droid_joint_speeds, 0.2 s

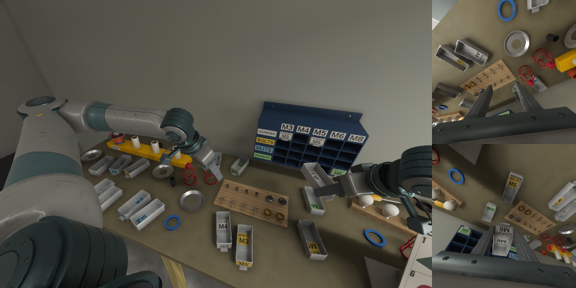R joints 113 27 -113 118 -106 47 -124, 609 8 217, 39 39 -84, -69 72 1, 51. L joints 112 80 -110 141 73 -73 56, 481 359 189, 43 -7 -90, 15 99 -1, 64. Torso joints 736. Base. Head 38 34. Camera 124 57 630, 65 52 -56, 62 -78 0

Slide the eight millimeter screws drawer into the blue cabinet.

[0.07, -0.23, 0.03, -0.47, 0.03, 0.36, 0.60, 0.69, 0.04, 0.80, 0.01, -0.12, 0.05, -0.02, -0.76, 0.50, -0.001, 0.000, 0.000, 0.00, 0.00, 0.00]
